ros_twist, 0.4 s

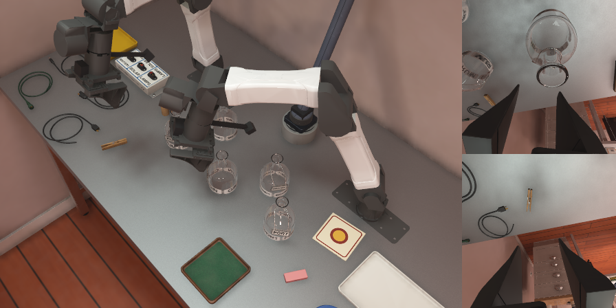R 402 -296 992, 34 0 -94, 0 100 0, 60. L 320 -43 913, 26 -19 -95, 60 80 0, 60. Camera 729 522 1819, -41 -46 -79, -74 67 0

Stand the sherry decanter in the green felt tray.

right_twist: {linear: {x: 0.000, y: 0.000, z: 0.000}, angular: {x: 0.00, y: 0.00, z: 0.00}}
right_gripper: {position: 0.060}
left_twist: {linear: {x: -0.127, y: -0.109, z: 0.068}, angular: {x: -0.04, y: -0.03, z: -0.40}}
left_gripper: {position: 0.060}
